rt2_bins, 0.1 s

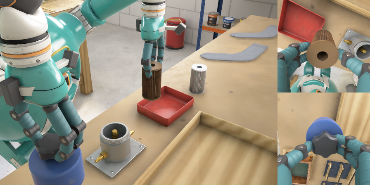R 420 -426 1082, -1 0 -100, 99 -11 -1, 37, tips 0 -28 145, 12 27 146, -12 27 146. L 473 -47 1040, 0 0 -100, 0 -100 0, 46, tips 0 31 145, 12 -32 146, -12 -33 146. Base. Camera 653 -664 1365, -28 80 -54, 94 33 -1

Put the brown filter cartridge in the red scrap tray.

0 128 128 128 128 128 128 209 128 128 128 128 128 128 128 128 128 133 145 124 128 128 128 192 128 128 128 128 128 128 128 128 128 128 128 128
